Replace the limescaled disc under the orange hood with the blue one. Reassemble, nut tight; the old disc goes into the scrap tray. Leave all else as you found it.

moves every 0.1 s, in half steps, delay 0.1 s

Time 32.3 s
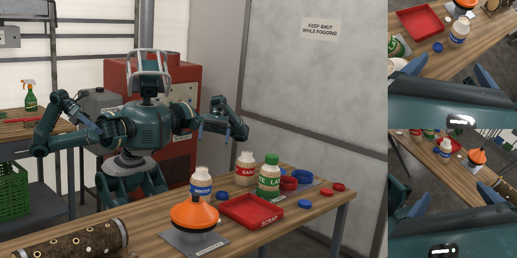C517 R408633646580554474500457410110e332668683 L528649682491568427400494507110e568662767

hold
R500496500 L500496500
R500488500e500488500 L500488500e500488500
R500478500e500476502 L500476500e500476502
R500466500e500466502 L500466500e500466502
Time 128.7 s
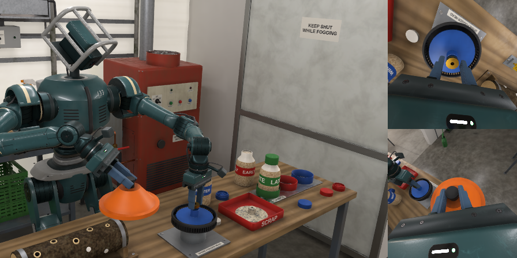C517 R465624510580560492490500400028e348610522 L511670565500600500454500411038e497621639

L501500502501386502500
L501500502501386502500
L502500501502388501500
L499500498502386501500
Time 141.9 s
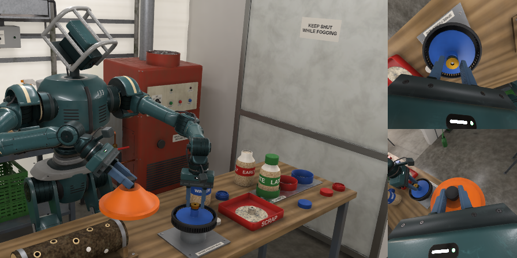C517 R465624510580560492490500400028e348609522 L511670565500600500400500495038e498618639

L500500500501388504500e494514495
L500500500501386502500
L500500500502386501500
L500500500502386501500
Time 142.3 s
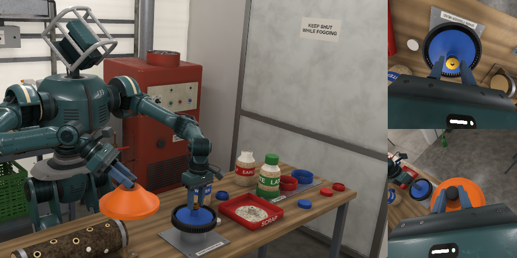C517 R465624510580560492490500400028e348609522 L511670565500600500429500429038e497621639

L500500500500386500500
L500500500500386500500
L501500502501388502500
L500500500501386502500
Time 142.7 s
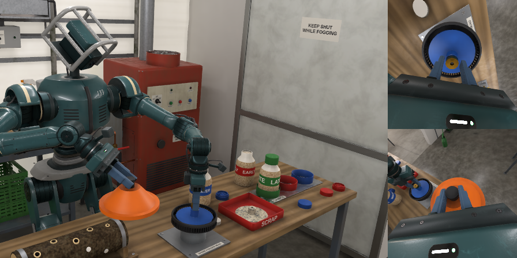C517 R465624510580560492490500400028e348609522 L511670565500600500515500401038e496622639

L500500500502386501500
L500498500501386502500
L500500500501394502500e493516496
L500500500501432502500
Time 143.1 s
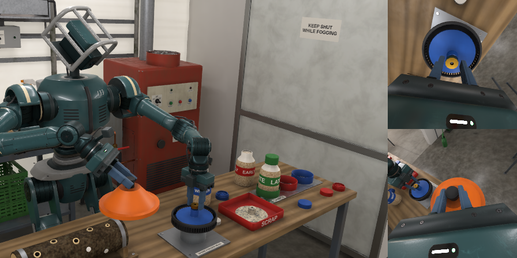C517 R465624510580560492490500400028e348609522 L511670565500600500584500445038e495624638

hold
L501500502500496500500
L501500502500500500462
hold
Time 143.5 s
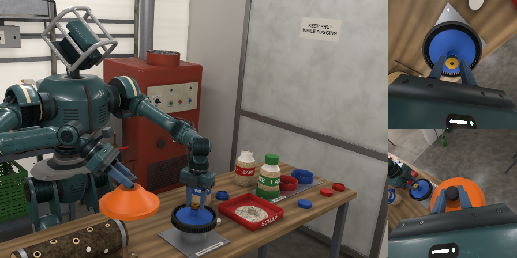C517 R465624510580560492490500400028e348609522 L511670565500600500593500463038e495626638

hold
hold
L501500498500508500500
L501500498499546498500
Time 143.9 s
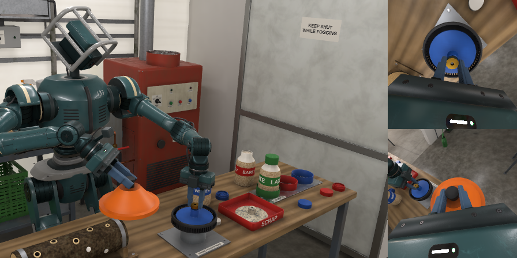C517 R465624510580560492490500400028e348609522 L510670565500600500593500462027e495626638

L501500498499588498500
L501500498499610498500
L501500498497614497500
L499500498497616497500
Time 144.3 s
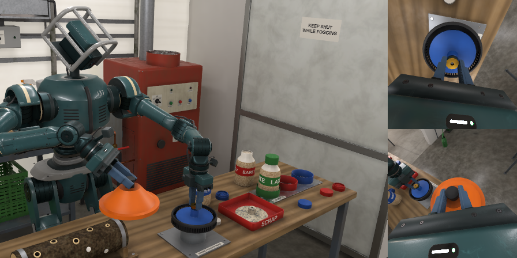C517 R465624510580560492490500400028e348609522 L511670565499600501552501415027e495624638

L499500498497614497500
L499500498497614497500
L500500500496612499500
L500500500496614499500
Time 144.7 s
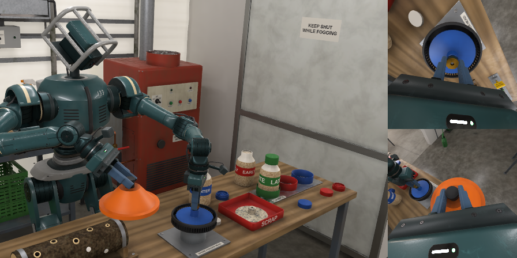C517 R465624510580560492490500400028e348609522 L511670565500600501471501404027e496621638

L500500500498614499500
L500500500498614499500
L500500500498614499500
L500500500498612499500
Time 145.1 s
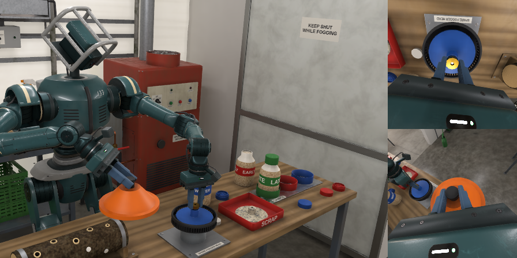C517 R465624510580560492490500400028e348609522 L511670565500600501414501448027e497619638

L500502500498612499500
L500502500498614499500
L500502500498614499500
L500502500498614499500
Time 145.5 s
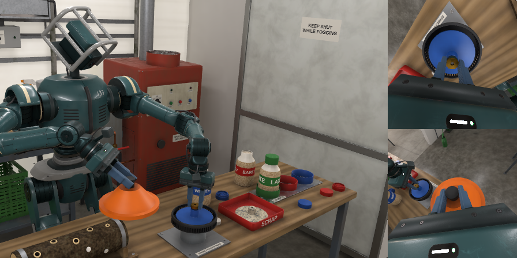C517 R465624510580560492490500400028e348609522 L511670565500600500408500538027e498617639

L500502500498614499500
L500502500498614499500
L500502500497614497500e502504506
L502502499497614497500
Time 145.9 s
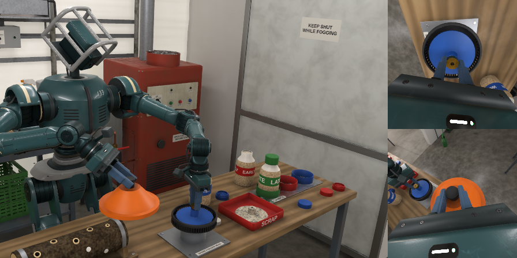C517 R465624510580560492490500400028e348609522 L511670565500600501466499594027e498616639

L502502499498614499500
L502502499496614499500
L502502499496614499500
L499502498496612499500
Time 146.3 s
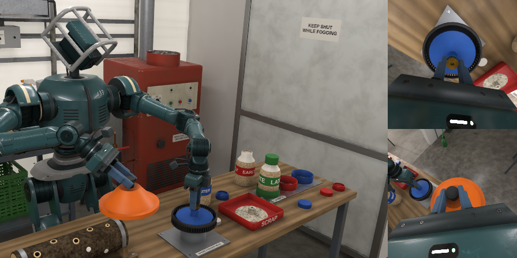C517 R465624510580560492490500400028e348609522 L511670565500600501539499592027e498615639

L499502498496606499500
L499502498498568499500
L499502498498526501500
hold
